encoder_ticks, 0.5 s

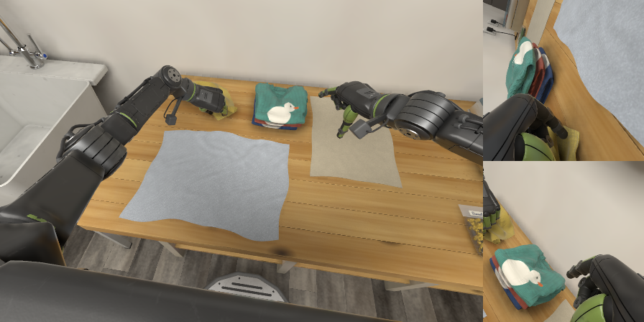R joints 71 58 -82 110 42 -34 42, 554 -162 1005, 33 18 -93, 80 46 38, 72, tips 15 -12 123, 16 106 123, 6 43 75, -10 40 66, -22 39 60. L joints 58 22 -48 41 91 -58 -106, 665 178 854, 47 -3 -88, 4 100 -1, 19, tips 14 -22 124, 15 -69 126, 7 -43 75, -10 -40 66, -22 -39 60. Torso joints 470. Base. Head 8 56. Camera 94 9 1427, 55 8 -83, 14 -99 0
2860,2707,1117,3304,2531,1657,2529,72,15,-12,123,16,106,123,6,43,75,-10,40,66,-22,39,60,2702,2295,1500,2512,3078,1386,843,19,14,-22,124,15,-69,126,7,-43,75,-10,-40,66,-22,-39,60,470,0,0,2048,2140,2685

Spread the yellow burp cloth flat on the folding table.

2860,2706,1117,3303,2532,1657,2528,72,15,-12,122,15,107,123,6,43,75,-10,40,66,-20,39,60,2702,2293,1501,2506,3078,1386,840,5,15,-30,125,16,-57,125,7,-43,75,-10,-40,65,-21,-39,59,470,0,0,2048,2138,2685
